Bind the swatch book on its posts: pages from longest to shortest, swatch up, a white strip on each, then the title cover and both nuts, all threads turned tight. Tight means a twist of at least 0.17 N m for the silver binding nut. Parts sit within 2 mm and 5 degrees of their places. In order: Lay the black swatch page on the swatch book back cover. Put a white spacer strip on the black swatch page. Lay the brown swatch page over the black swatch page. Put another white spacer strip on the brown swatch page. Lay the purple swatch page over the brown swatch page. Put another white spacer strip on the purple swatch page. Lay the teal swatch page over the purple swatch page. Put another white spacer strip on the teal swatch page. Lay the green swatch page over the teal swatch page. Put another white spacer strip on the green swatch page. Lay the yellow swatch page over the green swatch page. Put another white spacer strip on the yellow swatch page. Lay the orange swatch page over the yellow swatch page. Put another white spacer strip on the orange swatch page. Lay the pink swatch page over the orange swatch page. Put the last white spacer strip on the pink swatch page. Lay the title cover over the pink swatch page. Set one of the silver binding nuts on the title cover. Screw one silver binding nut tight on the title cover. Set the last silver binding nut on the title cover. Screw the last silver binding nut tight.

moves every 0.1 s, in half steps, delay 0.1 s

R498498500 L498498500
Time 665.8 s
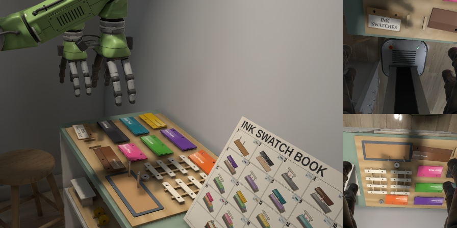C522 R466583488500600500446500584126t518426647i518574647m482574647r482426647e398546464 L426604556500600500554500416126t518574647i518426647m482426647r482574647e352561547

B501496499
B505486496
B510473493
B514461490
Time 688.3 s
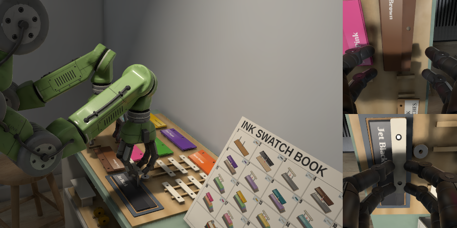C522 R483639487500600500587500549010t518487645i518513645m482513645r482486645e431600436 L453638532503600494409500459068t518542647i518458646m482458646r482542647e382604519

hold
hold
R498502498
R498506498
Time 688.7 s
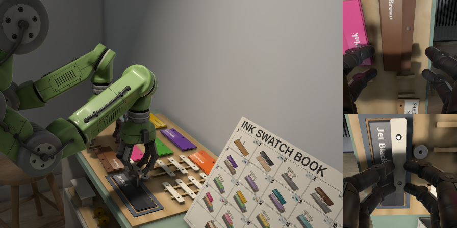C522 R483639487500600500587500549010t518487645i518513645m482513645r482486645e431600436 L453638532503600494409500459068t518542647i518458646m482458646r482542647e382604519

R498510498
R498514498
R498520498
R498524500
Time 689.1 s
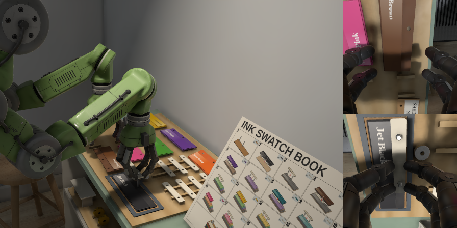C522 R483642487500600500587500549010t518487645i518513645m482513645r482487645e430601436 L453638532503600494409500459068t518542647i518458646m482458646r482542647e382604519

R500522500
R498520500
R498514498
R498508498
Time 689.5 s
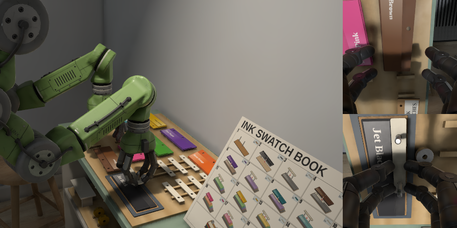C522 R483647487500600500587500549010t518487645i518513645m482513645r482486645e430604436 L453638532503600494409500459068t518542647i518458646m482458646r482542647e382604519

R500502500
hold
R498500500
R498500498
hold
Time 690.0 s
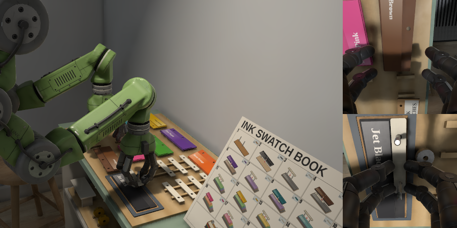C522 R483647487500600500587500549010t518487645i518513645m482513645r482486645e430604436 L453638532503600494409500459068t518542647i518458646m482458646r482542647e382604519

hold
hold
R498500498
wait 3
Rt500512495i500481491m500480491r500519492
Rt500499500i500499500m500499500r500501500
Ri500501500m500501500r500499500
Rt500499500i500501500m500501500
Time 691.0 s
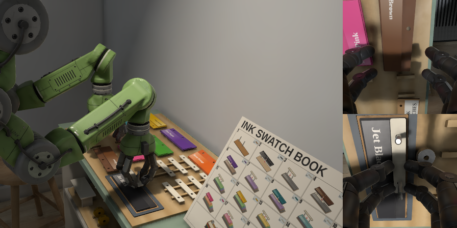C522 R483648487500600500587500549013t518485646i518514645m482514646r482485646e430604435 L453638532503600494409500459068t518542647i518458646m482458646r482542647e382604519

Rt500499499i500502499m500501499r500499499
Rt500498500i500502500m500502500r500498500
Rt500498500i500502500m500502500r500498500
Rm500502500
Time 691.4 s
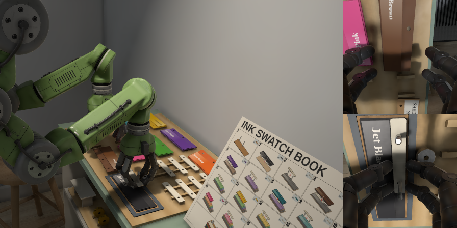C522 R483648487500600500587500549017t518483646i518516645m482516646r482483646e430604435 L453638532503600494409500459068t518542647i518458646m482458646r482542647e382604519

R498492498t500498500i500502500m500503500r500498500
R498480498t500498501i500503501m500503501r500498501
R498464500t500498501m500503501r500498501
R500446500i500502501
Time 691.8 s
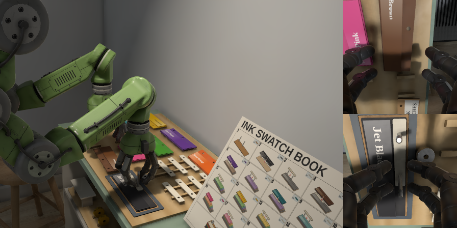C522 R483645487500600500587500549022t518481646i518519646m482519646r482481646e430602436 L453638532502600494409500459068t518542647i518458646m482458646r482542647e382604519

R516440501t500499500r500499500 L500500494
R544446504 L505500486
R572464505500500500500i500501500 L511504478
R590484506 L517506469
